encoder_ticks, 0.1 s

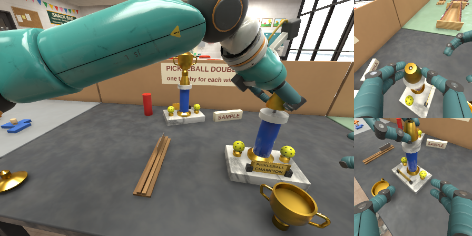R joints 9 36 12 127 65 -78 68, 429 -252 899, 54 53 -65, 70 -72 0, 73, tips 0 -46 145, 12 45 147, -12 44 146. L joints 69 22 -52 97 -137 57 -81, 522 -155 950, 44 -67 -60, -89 -43 -18, 32, tips 0 25 145, 12 -22 146, -12 -26 147. Torso joints 469. Base. Head 9 26. Camera 198 14 1050, 89 14 -44, 16 -99 0
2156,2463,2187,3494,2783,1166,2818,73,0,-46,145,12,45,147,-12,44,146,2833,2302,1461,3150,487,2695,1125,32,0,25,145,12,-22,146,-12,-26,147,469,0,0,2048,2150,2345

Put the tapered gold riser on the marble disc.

2156,2463,2187,3495,2783,1166,2818,74,0,-46,145,12,45,147,-12,45,146,2819,2300,1453,3142,476,2679,1122,18,0,22,144,12,-22,146,-12,-21,146,469,0,0,2048,2151,2343
